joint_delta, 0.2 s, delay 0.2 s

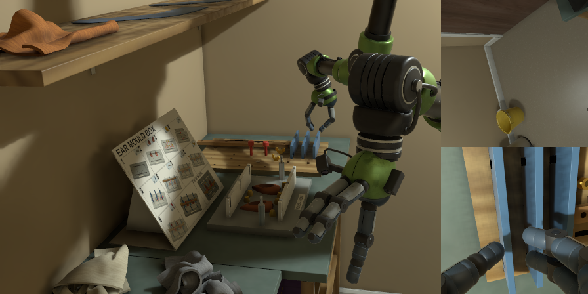R joints 88 9 80 -24 -102 -56, 73 -658 109, 16 -16 -97, 82 -53 22, 17, tips 0 -18 145, 12 16 147, -12 17 146. L joints 25 29 82 0 -105 0, 683 496 325, 66 30 -69, -63 -29 -72, 126, tips 0 75 145, 12 -74 147, -12 -74 147. Torso joints 809. Base. Camera 1018 1059 690, -30 -90 -31, -94 33 -5

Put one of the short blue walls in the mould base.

R502529427503513511501t500500500i500500500m500499500 B500500500
